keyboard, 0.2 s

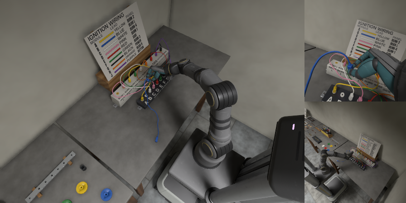R -13 796 635, -52 82 -23, -71 -26 66, 2, tips 15 28 104, 13 47 105, 6 38 53. Base. Camera 1873, 1 85 52, 100 -1 0

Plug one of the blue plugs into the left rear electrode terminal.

> a46 f1 w8 k7 q3 j1 x2
